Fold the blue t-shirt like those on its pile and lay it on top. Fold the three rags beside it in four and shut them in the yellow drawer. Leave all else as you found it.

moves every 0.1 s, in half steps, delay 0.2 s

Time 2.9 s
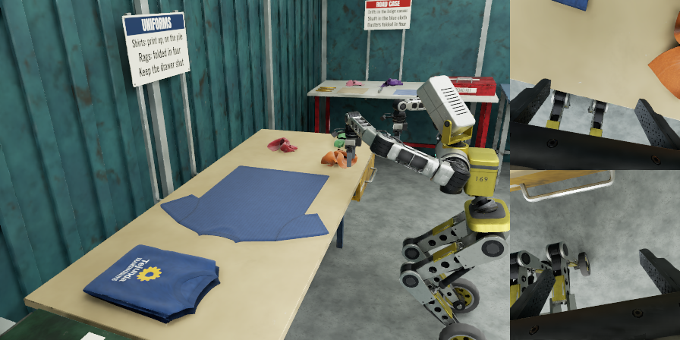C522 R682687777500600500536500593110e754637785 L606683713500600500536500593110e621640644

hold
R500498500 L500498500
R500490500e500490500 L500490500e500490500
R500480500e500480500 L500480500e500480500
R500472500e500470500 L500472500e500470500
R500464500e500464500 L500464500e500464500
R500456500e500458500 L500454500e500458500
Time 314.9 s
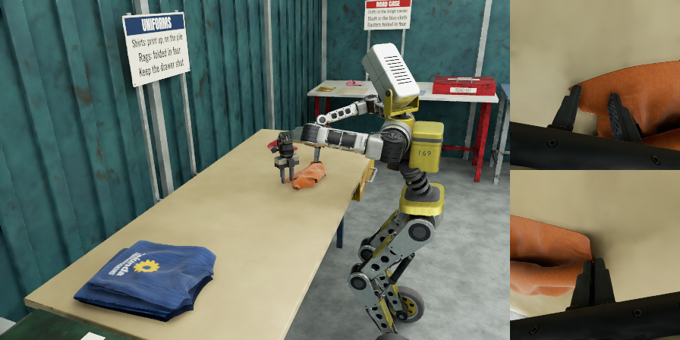C522 R569695748483591461537542583002e648629779 L528700703500600500588500547035e549623638

L502508502
L504508502500500500497
hold
L504508502500500502497
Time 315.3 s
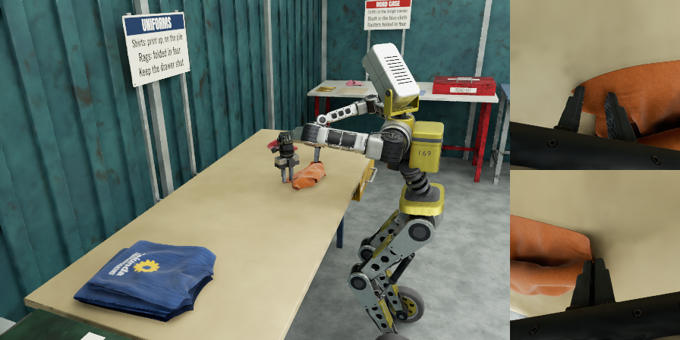C522 R569695748483591461537542583002e648629779 L528700703501600500588499547025e549623638

L506506501
L506506501500500500497
L504508502
L504508502500500500497
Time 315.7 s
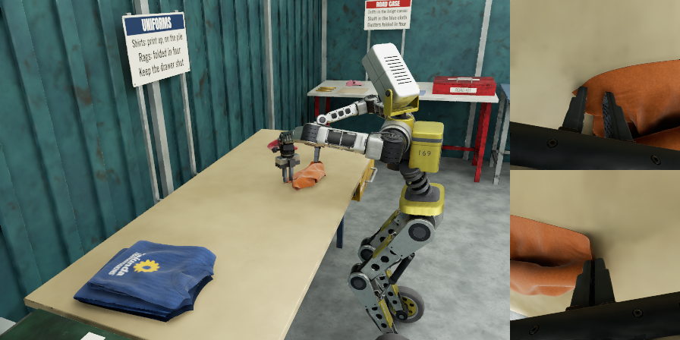C522 R569695748483591461537542583002e648629779 L529700703500600501588500547018e549623638

L506508503
L506508501498500500497
L506508501
L506508501500500500497
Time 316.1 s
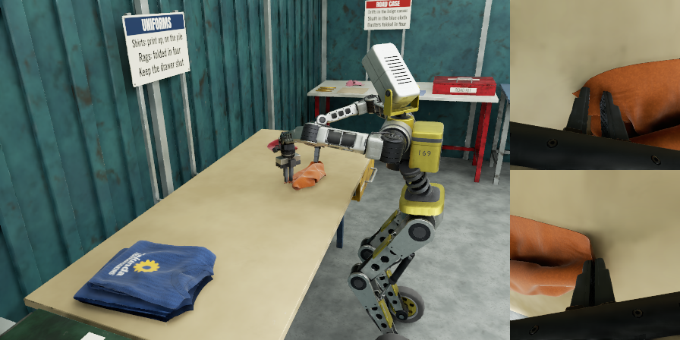C522 R569695748483591461537542583002e648629779 L529700704500600501588500547012e549623638

L506508503
L506508501500500498495
L506508503500500498495
L506508503
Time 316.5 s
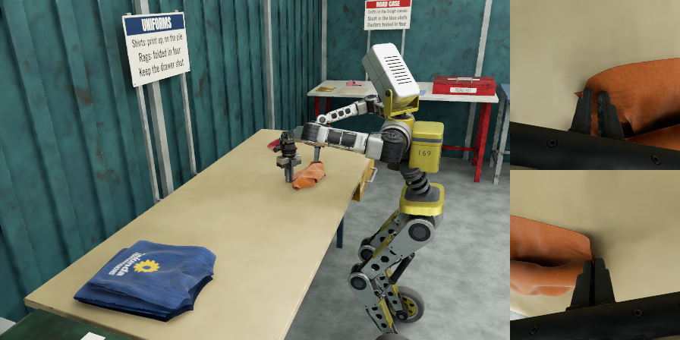C522 R569695748483591461537542583002e648629779 L530700704499600501588500547000e549623639

hold
hold
hold
L504500500500502500510
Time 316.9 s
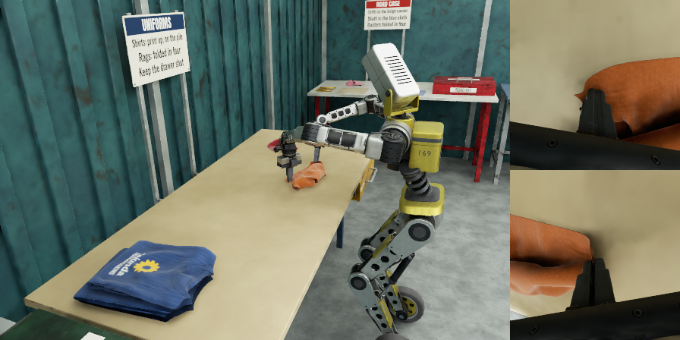C522 R569695748483591461537542583002e648629779 L531700705500600500588500548000e550623639

L502490500500502500540
L498476500500500500534
L496468500
L498478500
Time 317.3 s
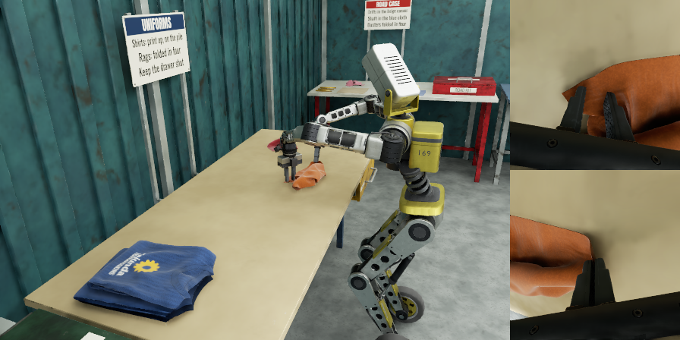C522 R569695748483591461537542583002e648629779 L531699705500600500588500547044e549621638

hold
hold
hold
L500500498500512500500
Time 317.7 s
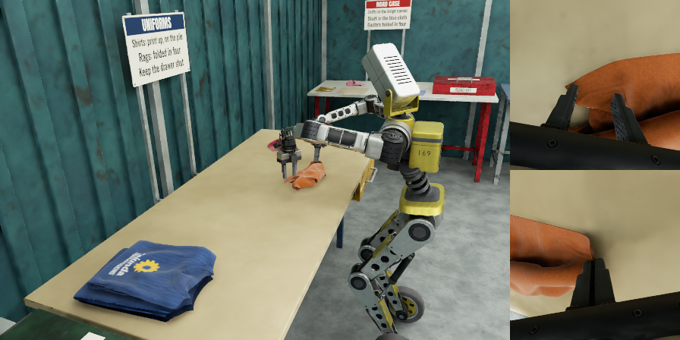C522 R568695748483591461537542583002e648629779 L530695705500600500588500547044e549620638

L500500498500524500500
L500500496500530500500
L500498496500530500497
L500498496500528500500
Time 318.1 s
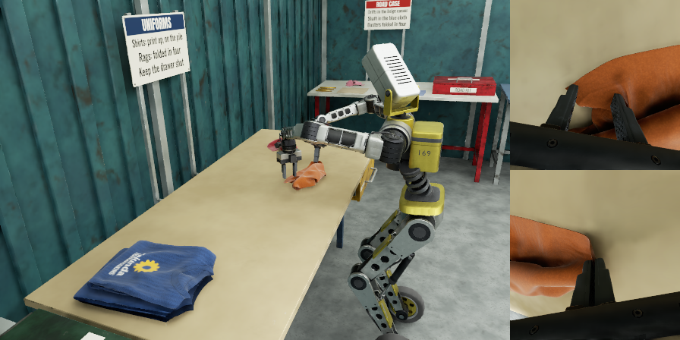C522 R569695748483591461537542583002e648629779 L530695704500600500594500534044e549620637

L500500498498528500500e502498498
L500500498498530498500
L500498498500530498500
L500498496500528500500
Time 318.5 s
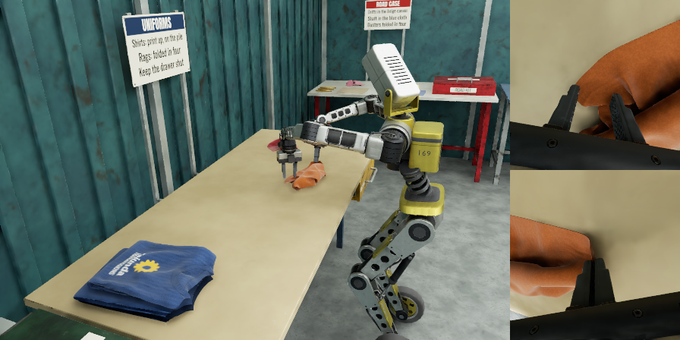C522 R569695748483591461537542583002e648629779 L530695704500600499599500512041e549621637

L500500496500528500500
L500500498500528500497
L500500498500528500500e500496498
L500500496500528500500
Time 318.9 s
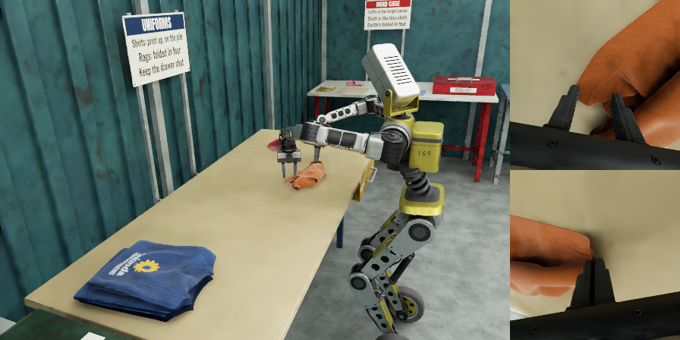C522 R569695748483591461537542583002e648629779 L530694703500600500600500491038e548621636

L500498496500530500500
L500498496500530500500
L500502498500526500500
L500520498500516500500
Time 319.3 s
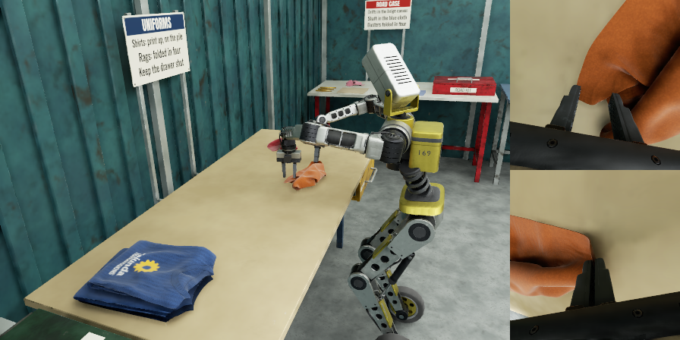C522 R569695748483591461537542583002e648629779 L530694702500600500595500469038e548621635

L500532500
L500524500
L500510500
hold
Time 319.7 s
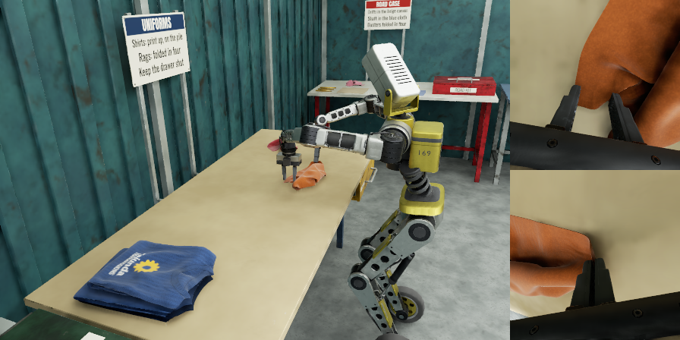C522 R568695748483591461537542583002e648629779 L530699702500600500593500462038e548624635

hold
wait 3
L500504500
L500508500
L500510500
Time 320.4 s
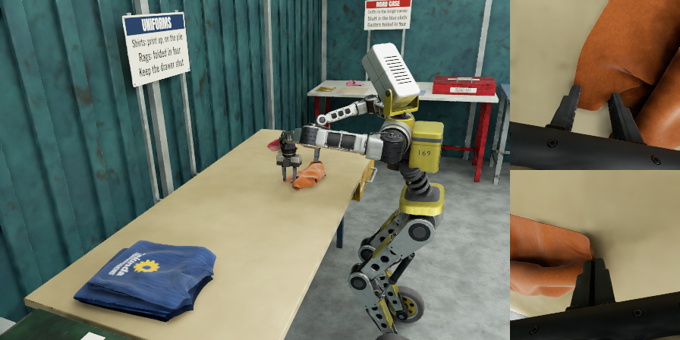C522 R569695748483591461537542583002e648629779 L530699702500600500593500463038e548624635

L500510500500500500497
L500510500
hold
hold
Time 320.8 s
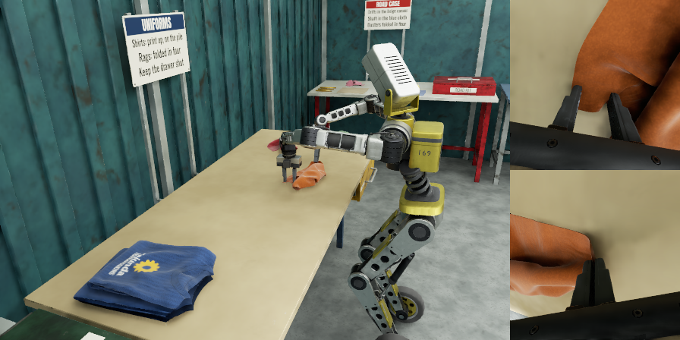C522 R569695748483591461537542583002e648629779 L530700702500600500593500463035e548625635

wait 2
L500510500500500500503
L500508500
hold
L500508500500500500497
L500510500
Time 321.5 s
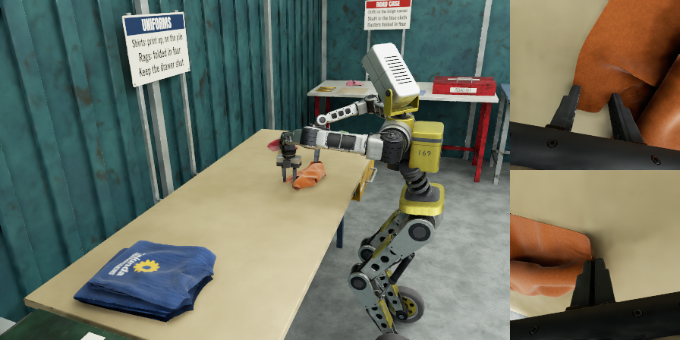C522 R569695748483591461537542583002e648629779 L530700702501600500593499463038e548625635

L500510498500500502497
hold
L500508498
L500510498498500500497
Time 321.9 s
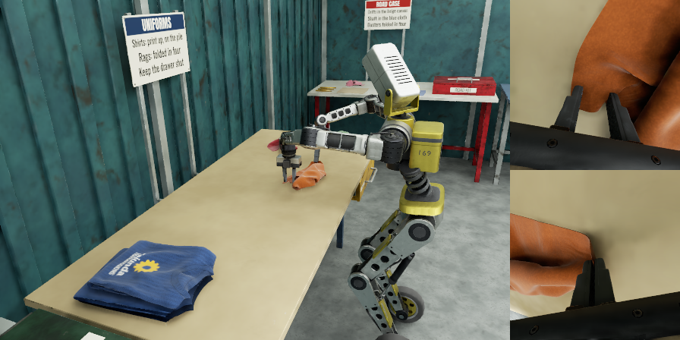C522 R569695748483591461537542583002e648629779 L530700702500600500593500463032e548625635

L502510498
hold
L500508498
L502508498500500500497
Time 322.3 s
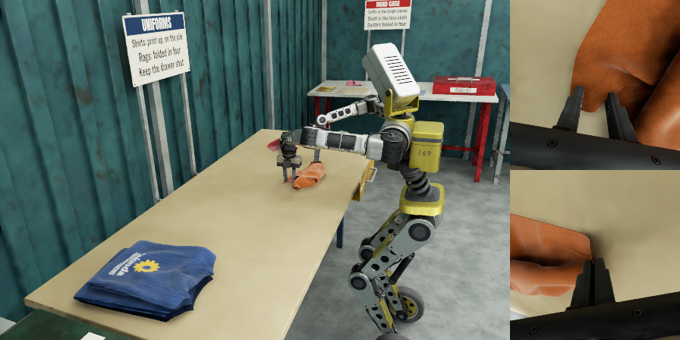C522 R569695748483591461537542583002e648629779 L530700702500600500593499463029e548625635

hold
hold
hold
hold
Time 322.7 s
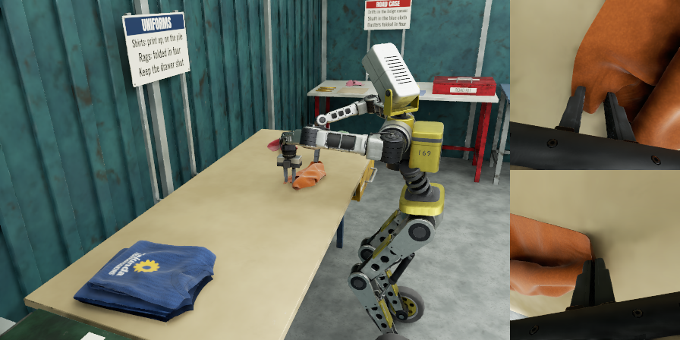C522 R569695748483591461537542583002e648629779 L531700702500600500593500463026e547625635

L502510498
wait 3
L502508498
L502508498498500500497
L504510498
hold
hold
L502508500500502500497
hold
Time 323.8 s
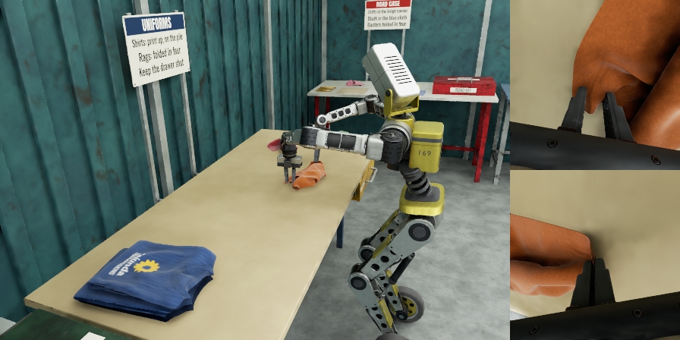C522 R569695748483591461537542583002e648629779 L531700702500600500593500463023e547625635

hold
L502510498
L502510498500500500497
hold
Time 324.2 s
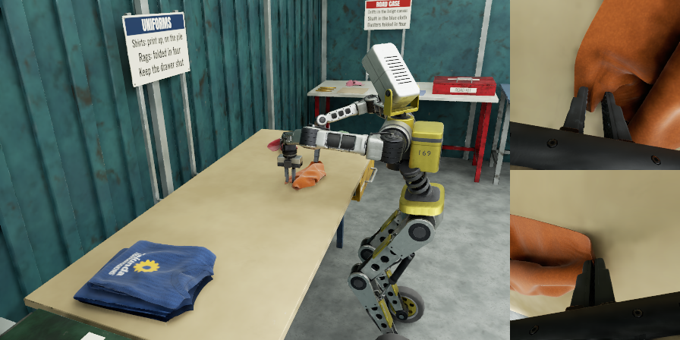C522 R569695748483591461537542583002e648629779 L531700702500600500593500462019e547625634

L502508500498500500500
hold
L502510500500500500497
L502510498500500500500
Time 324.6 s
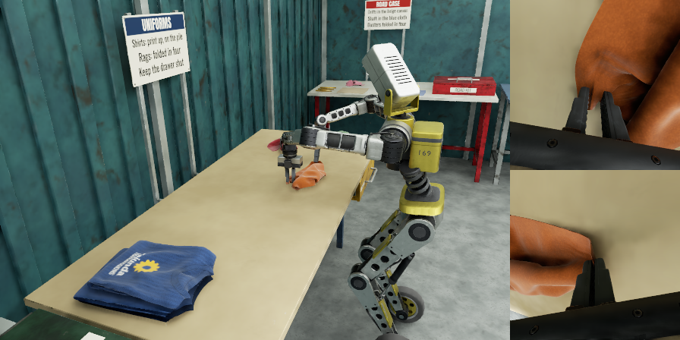C522 R569695748483591461537542583002e648629779 L531700702500600500593500463017e547625635

hold
hold
L502510498498500500497
hold
L502510498500500500497
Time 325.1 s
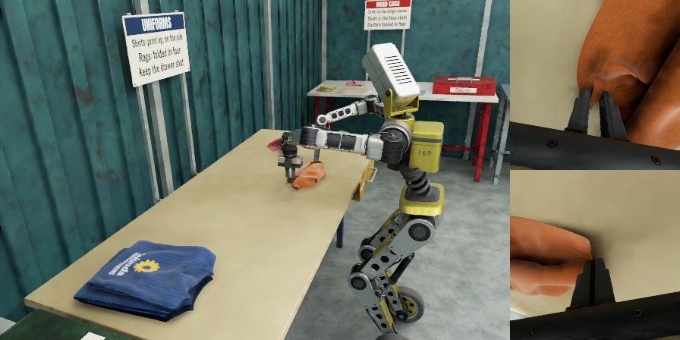C522 R569695748483591461537542583002e648629779 L532700701500600500593500463011e547625634

L504510498
hold
L504510498498502500495
L506508497
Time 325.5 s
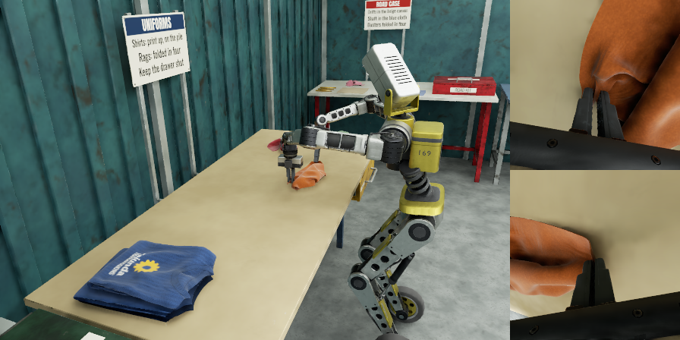C522 R569695748483591461537542583002e648629779 L532700701500600501593500463008e547624634

L504510498
hold
hold
R496494500503490506500 L502502496500500500500
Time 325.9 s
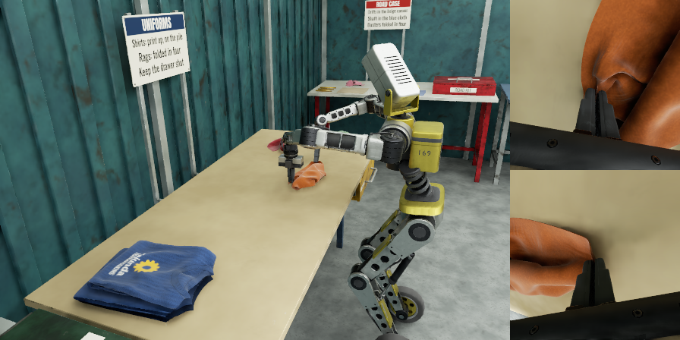C522 R569695748483591461537542583002e648629779 L532700701500600500593500462002e547624634

R492486501505478514500 L501492494502500502500
R490484501508474515500 L499484492504502504500
R490484499508474515500 L497478494504502504500
R488484499507474513500 L497478494504502504500
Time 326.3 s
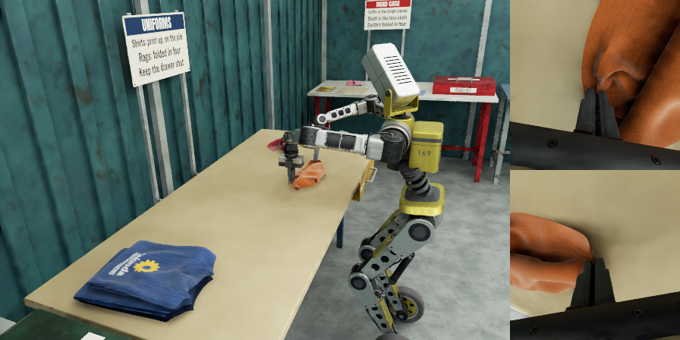C522 R567693749481591462523542588002e648629779 L532699700499600502592502462002e546623631

R490484499507476513500 L497478494504502504500
R490482499508476515500 L499478494504502502500
R490484499508476515500 L500478496504502502500
R488484499508474515500 L498480496504502504500
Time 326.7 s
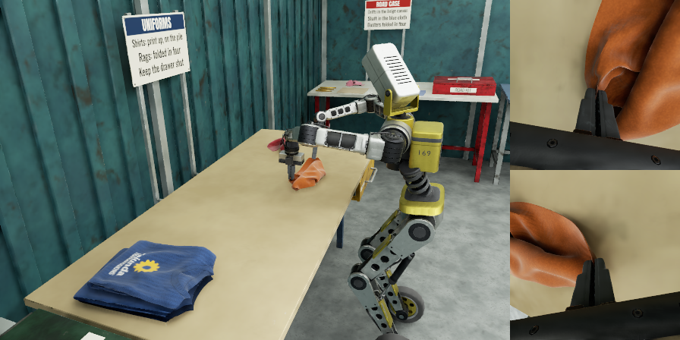C522 R565689748478591463502538593002e648628779 L532694699496600505592505461002e545620627

R488482499508474515500 L497480494504502504500
R488478497510476515500 L495474490505500506500
R485474493512478515500 L493468489507500505500e498476476
R485470493514478515500 L491468489507502505500e499474474
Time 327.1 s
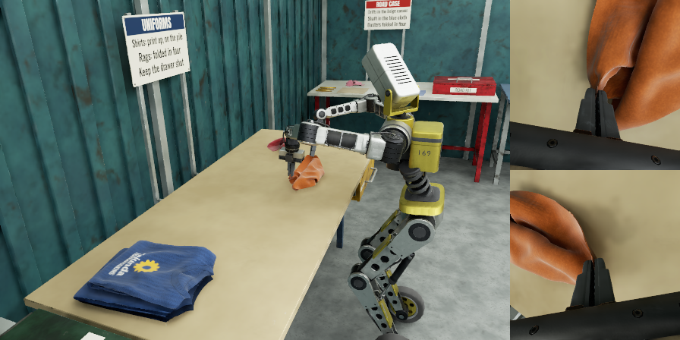C522 R562685748475590465480531593002e647628779 L531689698493599508591509460002e544616624

R485470493514478515500e496482498 L489468489507502507500
R485470493514476515500 L489468489507500507500
R483470492514476517500 L491466489507500507500
R483470492512478517500 L491468489507502505500
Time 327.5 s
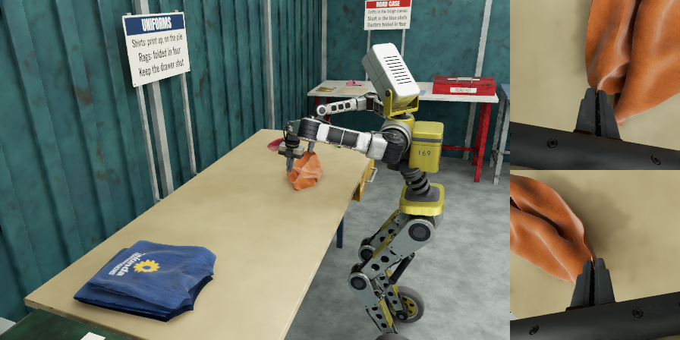C522 R559679747470590469461518590002e646625778 L529682695489598514590516460002e544611618

R483468494512478515500 L491466489507502505500
R485470493514476515500 L491466489507500507500
R483470492514476515500 L491466489507500507500
R485470491512478515500 L491468489507500507500
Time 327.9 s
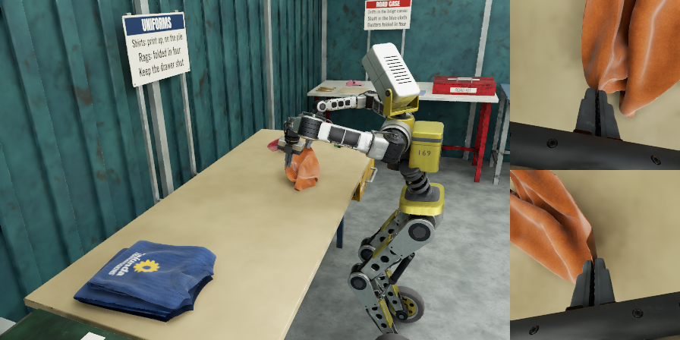C522 R556672745465589472445504583002e645623778 L527674693484597519589522460002e544608612

R483468494512478515500 L491468489507502507500
R483468494514478517500 L491468489507502505500
R483470492514478517500 L491466489507500505500
R485470491512478515500 L491466489507500507500e508480477
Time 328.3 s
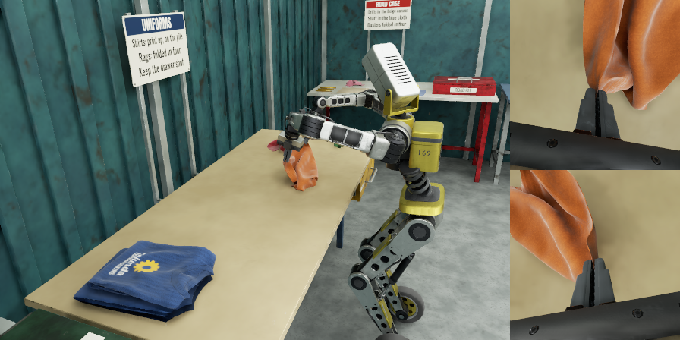C522 R552665744459588474432489572002e644622777 L525667690480595524587529461002e545605606

R485468491512476515500 L491468489507500507500
R485468491514476515500e494486497 L491468489507502505500
R483466492514478515500 L489464489507502507500
R481456492512484515500 L487454489507500509500
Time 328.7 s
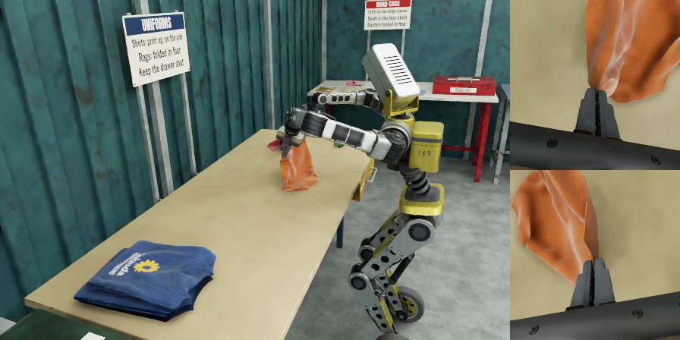C522 R549658742454585475422475558002e642620777 L523660688475593529586535462002e546602601

R479444492512490517500 L483442490507500511500
R479436490512494517500 L479436488507500513500
R479436490510494515500 L479436488507502513500
R477436490510492515500 L479436490507502513500e514478481
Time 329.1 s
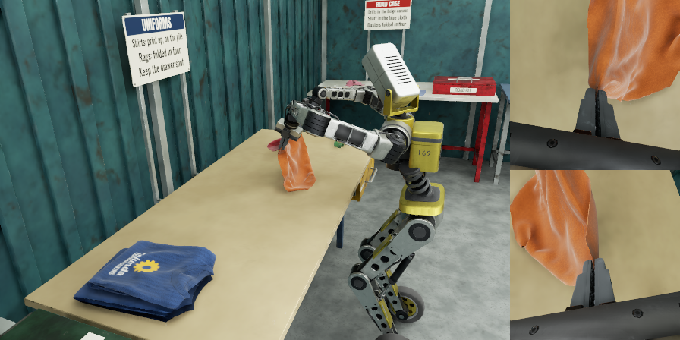C522 R544647740446581478421461547002e641616776 L520648685468588534582544464002e548598595

R477436490512492515500e487472489 L479436490507500513500
R479434492512494515500e489470489 L481436488507500513500
R479434490512494517500e489474489 L481436488507500513500
R479436490512492517500 L479434490507502513500
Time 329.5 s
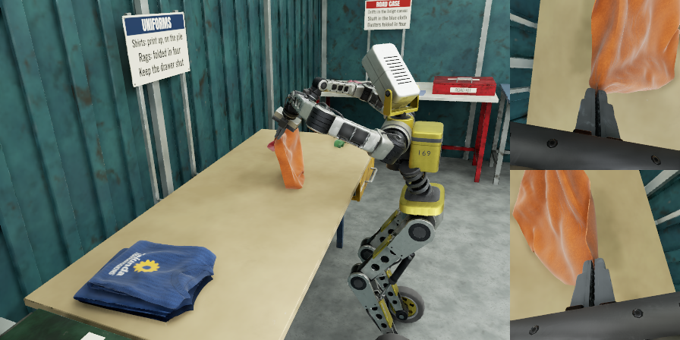C522 R540633738439577481424449539002e638611774 L515634683460583539577553466002e551594591

R481440490510492515500 L481440490507502511500
R487462495507496509500 L487462493505500508500
hold
hold
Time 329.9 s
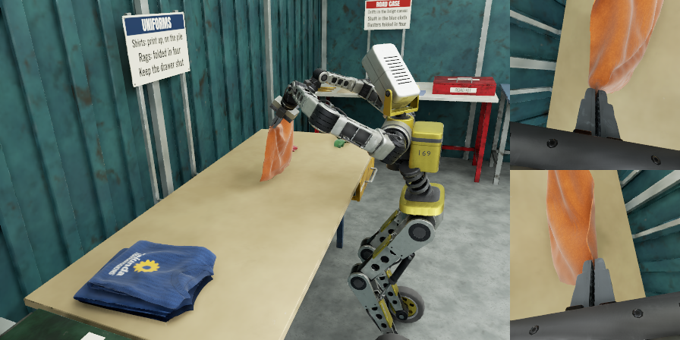C522 R536621736432571484428438532002e635607772 L512622681454578543573561468002e552592588

hold
hold
hold
hold
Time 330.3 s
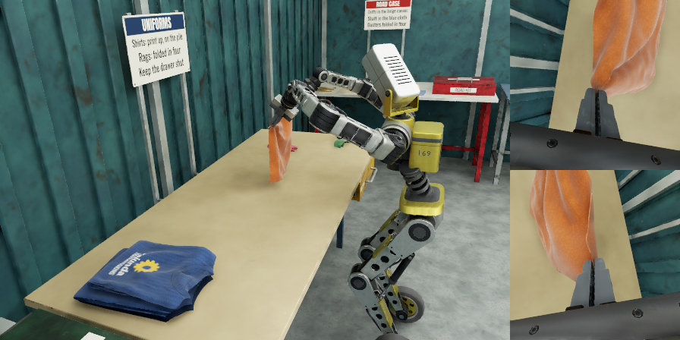C522 R536621736432571484428438532002e635607772 L511622681454577543573561468002e552592588

hold
hold
hold
hold
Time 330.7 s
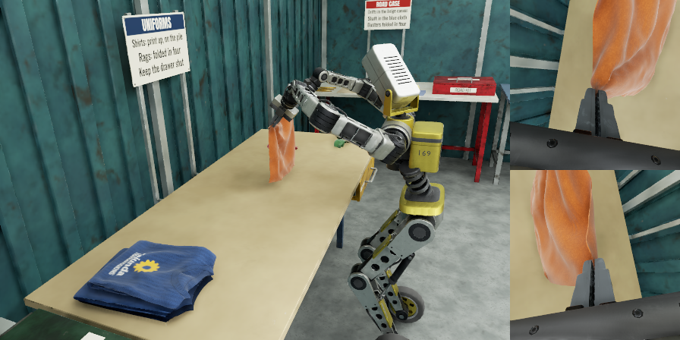C522 R536621736432571484428438532002e635607772 L511622681454577543573561468002e552592588

hold
hold
hold
hold
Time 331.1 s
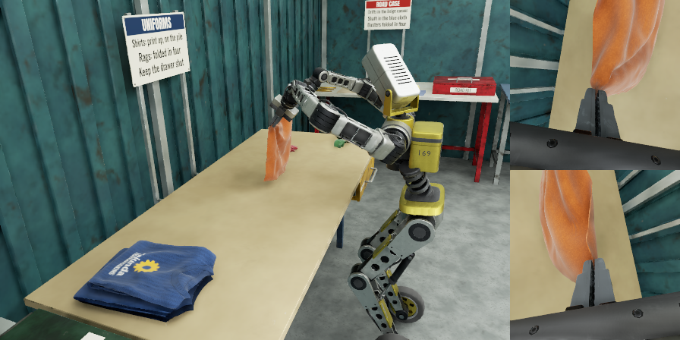C522 R536621736432571484428438532002e635607772 L511623681454577543573561468002e552592588

hold
hold
hold
hold
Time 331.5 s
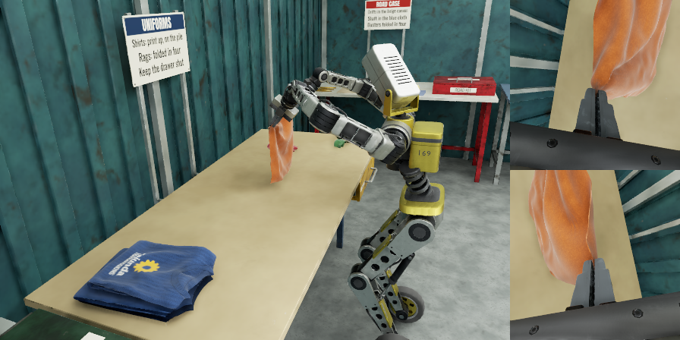C522 R536621736432571484428438532002e635607772 L511623681454577543573561468002e552592588

hold
hold
hold
hold
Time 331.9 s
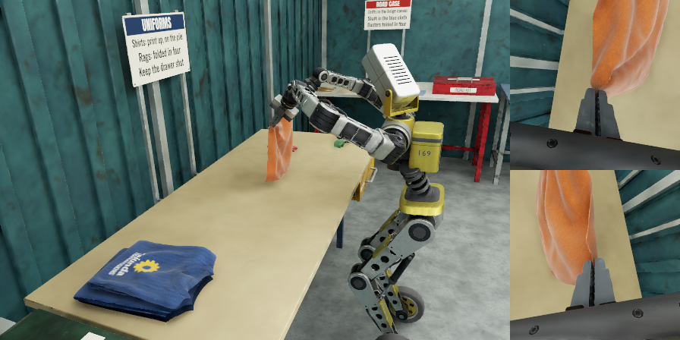C522 R536621736432571484428438532002e635607772 L511623681454577543573561468002e552592588

hold
hold
hold
hold
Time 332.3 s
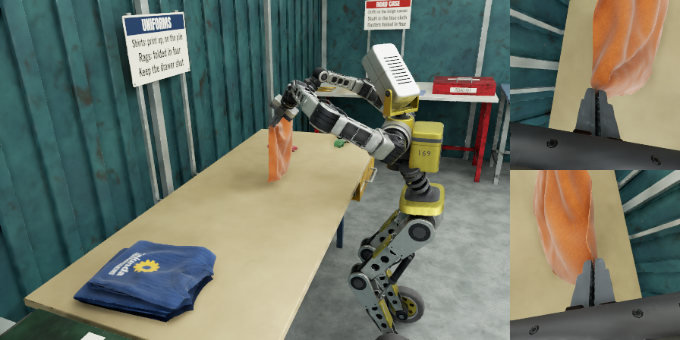C522 R536621736432571484428438532002e635607772 L511623681454577543573561468002e552592588

hold
hold
hold
hold
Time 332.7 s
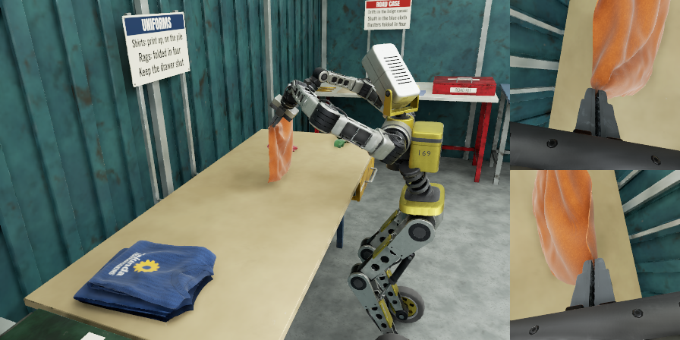C522 R536621736432571484428438532002e635607772 L511623681454577543573561468002e552592588

hold
hold
hold
hold
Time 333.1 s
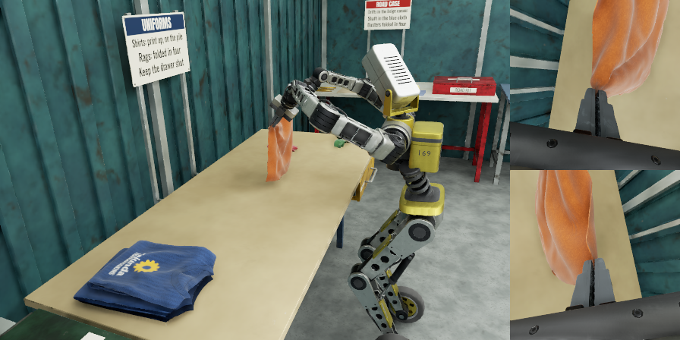C522 R536621736432571484428438532002e635607772 L511623681454577543573561468002e552592588

hold
hold
hold
hold
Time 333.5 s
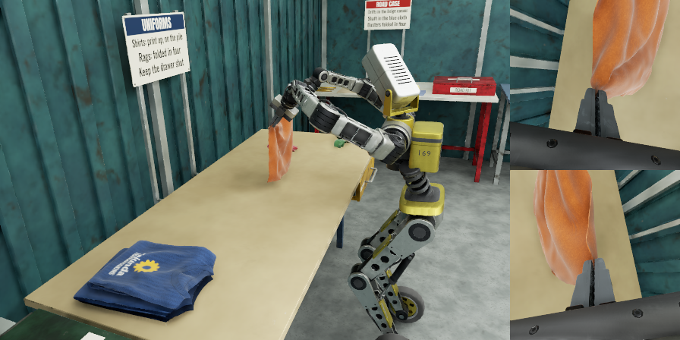C522 R536621736432571484428438532002e635607772 L511623681454577543573561468002e552592588

hold
hold
hold
hold
hold
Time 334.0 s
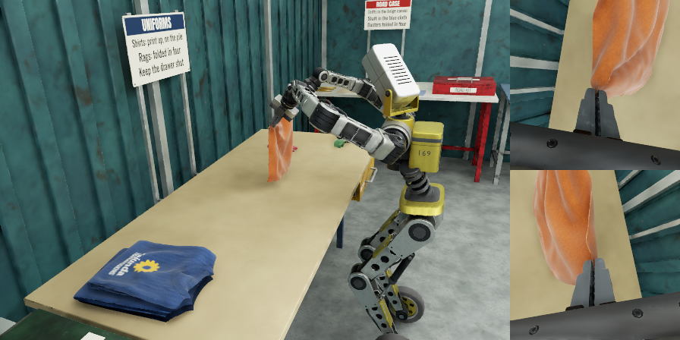C522 R536621736432571484428438532002e635607772 L511623681454577543573561468002e552592588

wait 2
R498514500500500498500 L498512500498500500500
R498530500498500496500 L496526500
R496538500 L496532502496498498500
R496536502498500498500 L496532500
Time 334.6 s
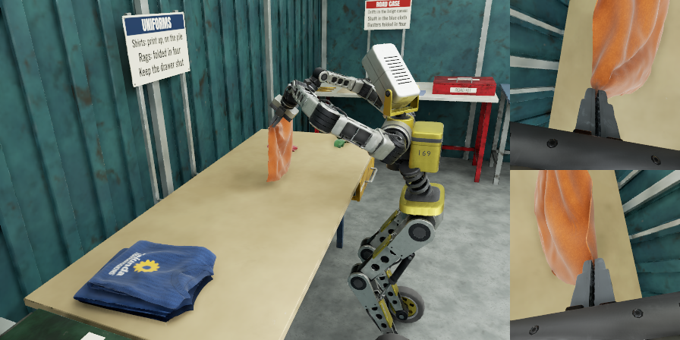C522 R536623736432572484427439532002e635608772 L511624681454578542573561468002e552593588

R496534502500500498500 L496530500498498498500
R498536500500500496500 L498530500496498498500
R508536495497500494500 L508532497496500496500e498500502
R518534494495500492500 L517534492497500494500
